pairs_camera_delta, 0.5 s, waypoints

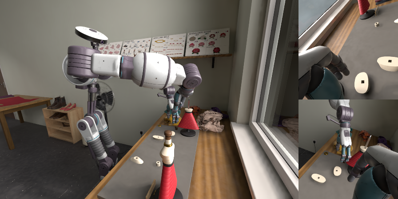R 151 64 784, -24 91 35, 39 -23 89, 32, tips 21 22 153, 22 94 155, 9 55 93. L 184 162 1142, -3 97 23, -31 -23 92, 87, tips 22 -4 153, 30 -111 155, 6 -112 154. Base. Camera 1378, -4 -97 -25

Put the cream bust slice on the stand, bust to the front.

R: position x=+0 y=+0 z=+0 grip=+1 thumb thumb_x=+0 thumb_y=+0 thumb_z=+0 index index_x=+0 index_y=-1 index_z=+0 middle middle_x=+0 middle_y=+0 middle_z=-1 | L: position x=-6 y=+82 z=-40 rotation rx=+1.3 ry=+27.3 rz=+3.1 grip=+1 thumb thumb_x=+0 thumb_y=+0 thumb_z=+0 index index_x=+0 index_y=+0 index_z=+0 middle middle_x=+0 middle_y=+0 middle_z=+0 | base forward=+0 left=+0 turn_left=+0.0
